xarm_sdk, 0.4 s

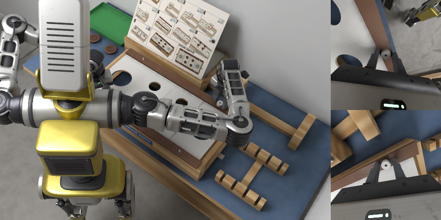R 262 -520 976, 0 0 -100, -79 -61 0, 36. L 289 -34 975, 0 0 -100, -33 94 0, 36. Base. Camera -663 -250 2208, 58 -3 -81, -1 -100 3
right.set_servo_cartesian([262.3, -520.2, 975.6, 180.0, 0.1, -52.6])
right.set_gripper_position(280)
left.set_servo_cartesian([288.8, -33.5, 974.7, 179.8, 0.1, -160.9])
left.set_gripper_position(281)
base.move(0.0, 0.0, 0.0)

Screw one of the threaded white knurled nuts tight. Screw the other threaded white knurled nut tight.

right.set_servo_cartesian([262.3, -520.1, 975.3, 179.9, 0.2, -4.3])
left.set_servo_cartesian([288.9, -33.6, 974.7, 180.0, 0.2, -112.5])
